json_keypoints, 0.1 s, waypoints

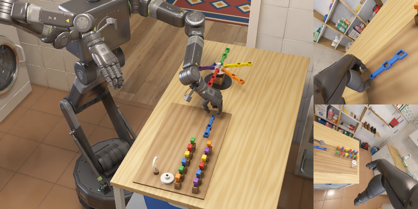R 433 -258 377, 0 0 -100, 100 0 0, 96, tips 15 -12 123, 21 106 124, 4 106 125, -13 107 122, -28 104 102. L 589 161 51, -10 18 -98, -88 -47 0, 15, tips 15 -26 124, 15 -68 126, 6 -43 74, -10 -41 66, -21 -39 60. Base. Camera 1574 -1040 1352, -58 51 -63, 68 73 -3
{"right": {"points": [433.7, -258.5, 496.9, 375.3, -258.4, 377.1, 491.3, -258.5, 376.7], "thumb": [14.9, -12.0, 123.1], "index": [21.1, 105.6, 124.2], "middle": [3.9, 106.3, 125.3], "ring": [-12.6, 106.7, 121.6], "little": [-28.2, 104.4, 102.2]}, "left": {"points": [600.6, 139.3, 168.3, 573.8, 152.9, 50.9, 604.6, 169.4, 51.0], "thumb": [15.4, -26.0, 124.0], "index": [15.5, -68.5, 125.8], "middle": [6.1, -43.4, 73.9], "ring": [-9.8, -40.5, 66.3], "little": [-21.0, -38.7, 59.9]}, "base": [0.0, 0.0, 0.000]}

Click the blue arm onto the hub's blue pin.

{"right": {"points": [433.5, -257.9, 496.9, 375.5, -257.8, 376.9, 491.5, -258.0, 376.8]}, "left": {"points": [600.1, 140.9, 161.2, 574.1, 152.6, 43.4, 605.2, 169.2, 43.4], "thumb": [15.5, -25.9, 124.0], "index": [15.4, -68.2, 125.7], "middle": [6.3, -43.6, 73.5], "ring": [-9.8, -40.7, 65.9], "little": [-20.8, -38.6, 59.9]}, "base": [0.2, 0.5, -0.001]}
